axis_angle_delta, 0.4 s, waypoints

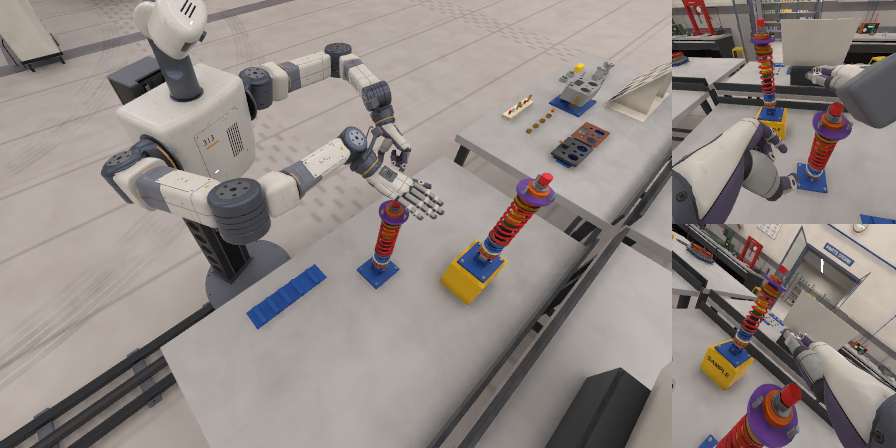R 631 108 360, 36 5 -93, 93 -7 36, 30, tips 56 104 74, 27 143 97, 4 154 102, -18 145 97, -40 122 85. L 540 224 346, 5 -57 -82, -100 -9 0, 20, tips 15 -22 124, 15 -72 125, 6 -44 74, -10 -40 66, -21 -39 60. Base. Camera 721 -455 987, -28 54 -80, 87 49 3

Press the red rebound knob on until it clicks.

right position: -1.9 -0.7 5.1; rotation: 0.36 0.65 -0.67 26.3; gripper: 3.0; thumb: 0.0 0.0 0.0; index: 0.0 0.0 0.1; middle: 0.0 0.0 0.0; ring: 0.0 -0.1 0.0; little: 0.0 0.0 0.0
left position: 0.0 0.0 -0.1; gripper: 2.0; thumb: 0.1 0.0 0.0; index: 0.0 0.0 0.0; middle: 0.0 0.0 0.0; ring: 0.0 0.0 0.0; little: 0.0 0.0 0.0
base: 0.0 0.0 0.0
